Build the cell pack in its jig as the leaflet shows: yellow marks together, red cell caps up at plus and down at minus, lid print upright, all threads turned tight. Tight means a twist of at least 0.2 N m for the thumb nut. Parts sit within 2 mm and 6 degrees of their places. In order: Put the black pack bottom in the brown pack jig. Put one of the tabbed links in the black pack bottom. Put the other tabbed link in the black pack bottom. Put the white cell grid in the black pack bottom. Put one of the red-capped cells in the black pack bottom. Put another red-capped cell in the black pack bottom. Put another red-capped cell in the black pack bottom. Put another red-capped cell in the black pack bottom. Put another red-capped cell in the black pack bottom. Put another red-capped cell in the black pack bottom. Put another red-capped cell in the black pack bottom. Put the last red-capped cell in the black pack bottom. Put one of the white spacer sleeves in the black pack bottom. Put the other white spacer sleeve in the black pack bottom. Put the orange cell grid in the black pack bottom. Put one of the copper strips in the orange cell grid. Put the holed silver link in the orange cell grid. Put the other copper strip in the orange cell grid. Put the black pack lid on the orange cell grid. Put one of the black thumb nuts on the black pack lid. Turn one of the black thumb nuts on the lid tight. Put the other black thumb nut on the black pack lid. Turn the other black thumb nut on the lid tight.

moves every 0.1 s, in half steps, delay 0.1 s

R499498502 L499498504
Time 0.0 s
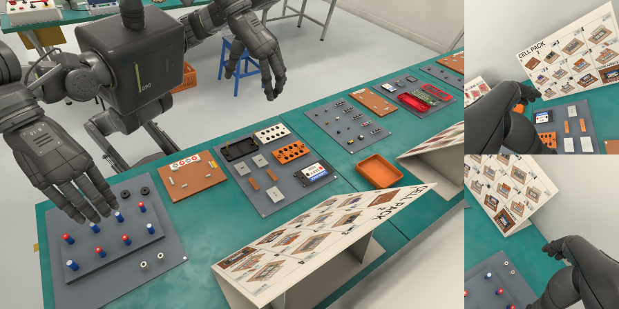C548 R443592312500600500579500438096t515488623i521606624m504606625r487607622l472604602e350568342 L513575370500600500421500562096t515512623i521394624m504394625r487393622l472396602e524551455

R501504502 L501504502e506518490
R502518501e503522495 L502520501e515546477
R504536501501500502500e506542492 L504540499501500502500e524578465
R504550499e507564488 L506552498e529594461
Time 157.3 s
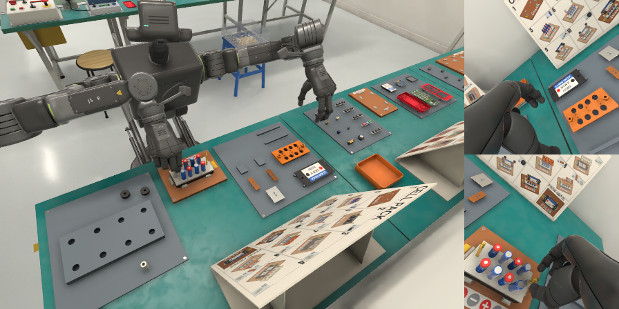C548 R465634361499600497551498414011t515529624i515565626m506544576r490540565l479539559e378597359 L568621410500600500449500586073t515497624i524409625m506409625r490459566l479461560e567611499

R483486405m500499498e471518499
R482502393502502499500e472524497
R482510393m500500499e476530494
R481512395e483532492
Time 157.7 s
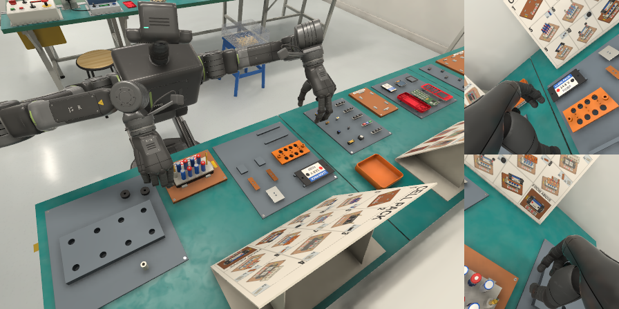C548 R463633343499600499551499414010t515529624i515564626m506543575r490540565l479539559e373600359 L568622409500600500449500586073t515497624i524409625m506409625r490459566l479461560e567612498

R481518397499500498500e488528493
R483520397e494524493
R483522397
R484524399500500500500
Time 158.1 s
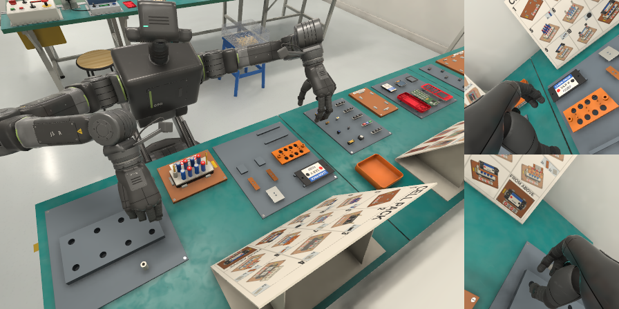C548 R459638320499600499551500414010t515529624i515564626m506544575r490540565l479539559e371607357 L568622409500600500449500586073t515497624i524409625m506409625r490459566l479461560e567612498

R486522407
R487522419499500498500
R489520435499500498500
R492518453
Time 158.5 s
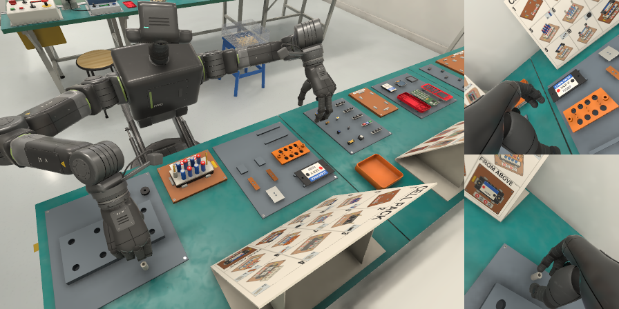C548 R457642304500600500551500414010t515529624i515564626m506544575r490540565l479539559e373610356 L568621409500600500449500586073t515497624i524409625m506409625r490459566l479461560e567612498

R495512472
R497504490
hold
R499498502
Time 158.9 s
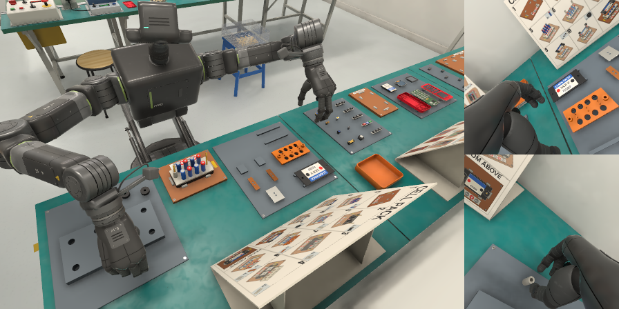C548 R456645299500600500551500414010t515529624i515564626m506544575r490540565l479539559e374612355 L568621409500600500449500586073t515497624i524409625m506409625r490459566l479461560e567612498

hold
R498500501
R498510501
R498522501e498502501
R498526501e501508498
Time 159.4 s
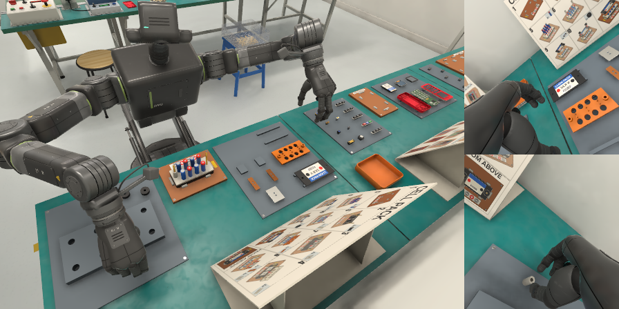C548 R456646299500600500551500414010t515529624i515564626m506544575r490540565l479539559e374613355 L568621409500600500449500586073t515497624i524409625m506409625r490459566l479461560e567612499

R498522501e499508498
R498520501
R498516501
R498508501
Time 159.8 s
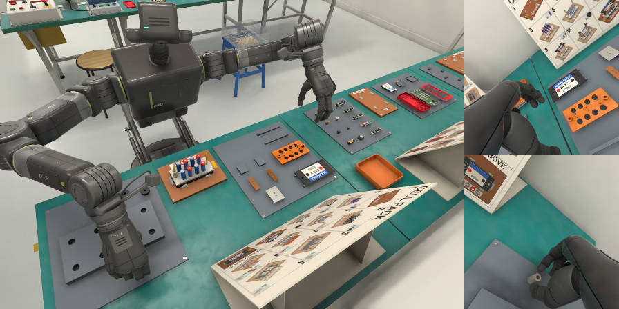C548 R456651298500600500551500414010t515529624i515564626m506544575r490540565l479539559e373614355 L568622409500600500449500586073t515497624i524409625m506409625r490459566l479461560e567612498

hold
R499498502
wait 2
Rt500505500i501494500
hold
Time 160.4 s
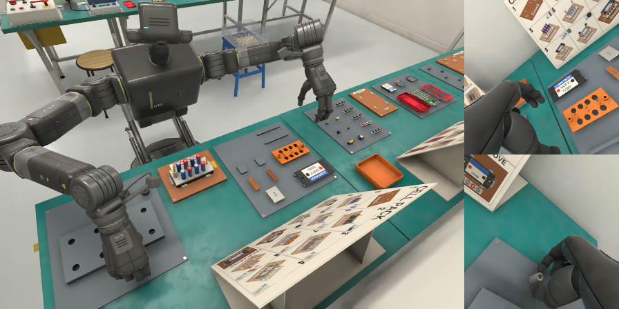C548 R456652299500600500551500414010t515529624i515564626m506544575r490540565l479539559e373614355 L568621409500600500449500586073t515497624i524409625m506409625r490459566l479461560e567612498

Rt500505500i501493500
Rt500505500i501494500
Rt500501499i500497499
Rt500505498i500494497m500500499
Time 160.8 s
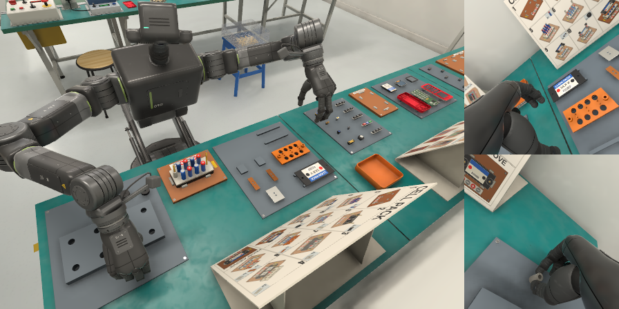C548 R456652299500600500551500414002t515534625i516558626m506544574r490540565l479539559e373614355 L568621409500600500449500586073t515497624i524409625m506409625r490459566l479461560e567612498

Rt501509497i501491496m500500497r500500498l500500498
Rt501512496i502489496r500500497l501500497
R499488502m500500497
R499472504m500500497r500500497l501501497
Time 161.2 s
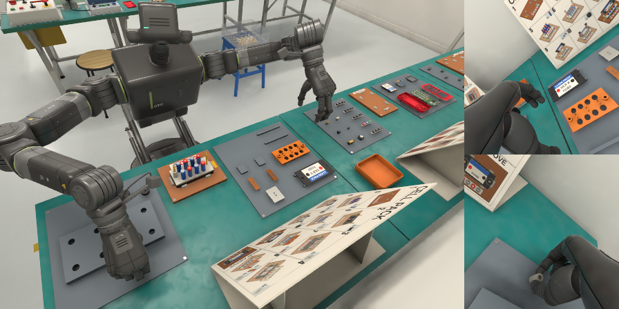C548 R456652299500600500551500414001t515534624i516557625m506544572r490540564l479539557e373614355 L568621409500600500449500586073t515497624i524409625m506409625r490459566l479461560e567612498

R508460521m500500497r500500497
R519462549t501510497m500500497l500500498
R529466577m500500497r500500497l500500498
R534468590e509476504
